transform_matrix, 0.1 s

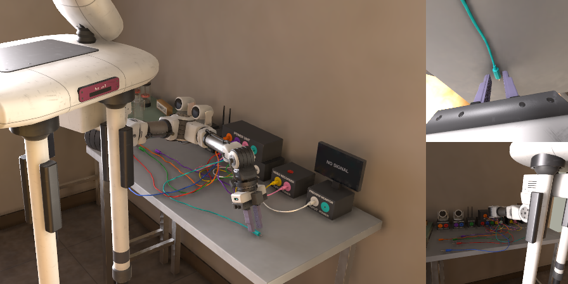R 414 -449 877, -11 -36 -93, 95 -30 0, 26. Base. Camera -817 -965 1729, 80 45 -40, 51 -86 6
matrix: 0.275 0.955 -0.112 0.414 0.886 -0.297 -0.356 -0.449 -0.374 -0.001 -0.928 0.877; gripper: 0.026
base: 0.000 0.000 0.000

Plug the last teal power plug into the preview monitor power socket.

matrix: 0.271 0.956 -0.111 0.414 0.887 -0.293 -0.356 -0.449 -0.373 -0.002 -0.928 0.868
